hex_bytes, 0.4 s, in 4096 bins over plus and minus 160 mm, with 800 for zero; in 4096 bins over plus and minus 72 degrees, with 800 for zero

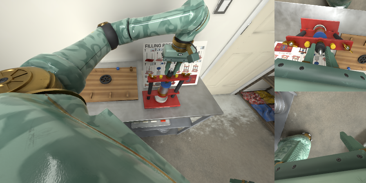R 526 637 -142, 0 100 0, 77 0 -64, 110. L 159 305 332, -1 100 -1, -100 -1 6, 28. Base. Head 40 55. Camera 1359, 0 82 58, 100 0 0

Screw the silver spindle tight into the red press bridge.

8008008008008008000007FF80080580280995BDC1800800800800800
